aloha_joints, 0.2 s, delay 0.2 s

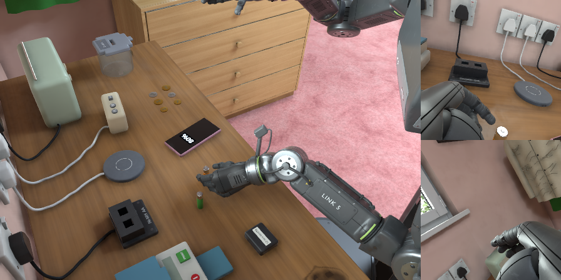R joints 32 42 -25 136 24 -56 108, 514 -94 1109, 43 86 -26, 90 -41 14, 81, tips 13 -10 103, 18 89 104, 3 90 105, -11 90 102, -24 88 86. L joints -11 13 -21 121 -29 -53 108, 480 140 804, 67 -47 -58, -57 -82 0, 23, tips 13 -14 105, 13 -62 105, 5 -37 63, -8 -34 55, -18 -33 50. Torso joints 687. Camera 317 679 1457, 20 -69 -70, -96 -27 -1
[-0.199, 0.220, -0.366, 2.111, -0.514, -0.932, 1.881, 0.28, 0.013, -0.014, 0.105, 0.013, -0.062, 0.105, 0.005, -0.037, 0.063, -0.008, -0.034, 0.055, -0.018, -0.033, 0.050, 0.554, 0.732, -0.444, 2.369, 0.426, -0.979, 1.893, 1.00, 0.013, -0.010, 0.103, 0.018, 0.089, 0.104, 0.003, 0.090, 0.105, -0.011, 0.090, 0.102, -0.024, 0.088, 0.086, 0.687]

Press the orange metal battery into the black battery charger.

[-0.182, 0.231, -0.382, 2.091, -0.520, -0.935, 1.906, 0.15, 0.013, -0.021, 0.105, 0.013, -0.054, 0.105, 0.005, -0.037, 0.063, -0.008, -0.034, 0.055, -0.017, -0.033, 0.050, 0.552, 0.732, -0.444, 2.368, 0.425, -0.976, 1.893, 1.00, 0.013, -0.010, 0.103, 0.018, 0.089, 0.104, 0.003, 0.090, 0.105, -0.011, 0.090, 0.102, -0.024, 0.088, 0.086, 0.687]
